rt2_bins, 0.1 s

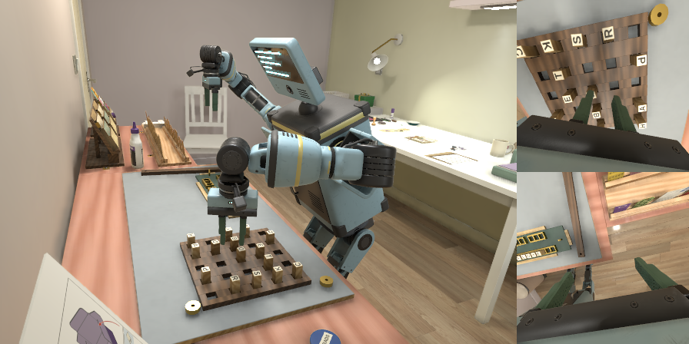R 365 -350 1257, 0 0 -100, 0 -100 0, 110. L 524 412 1074, 0 0 -100, 92 -40 0, 33. Base. Camera 761 1087 1509, -38 -86 -35, -92 39 4

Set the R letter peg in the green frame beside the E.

0 128 128 128 128 128 128 0 132 145 127 129 128 147 178 128 128 128
